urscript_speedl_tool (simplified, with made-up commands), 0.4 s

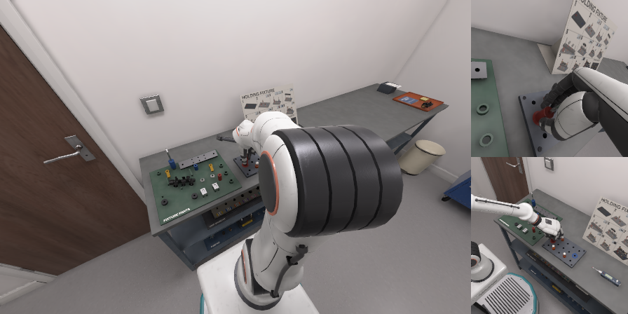R 55 592 588, -2 100 0, 29 0 96, 18, tips 21 45 177, 34 84 179, 9 84 178, -14 61 79, -31 60 72. Base. Head -28 45. Camera 658, 0 70 71, 100 0 0

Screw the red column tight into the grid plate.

speedl(in_tool([0.000, 0.001, -0.003, -0.01, 0.01, 0.92]), a=5)
rq_move(250)
set_thumb([0.000, 0.000, 0.000])
set_index([0.000, 0.000, 0.000])
set_middle([0.000, 0.000, 0.000])
set_ring([0.000, 0.000, 0.000])
set_little([0.000, 0.000, 0.000])
set_base([0.000, 0.000, 0.000])
set_head([0.00, 0.00])
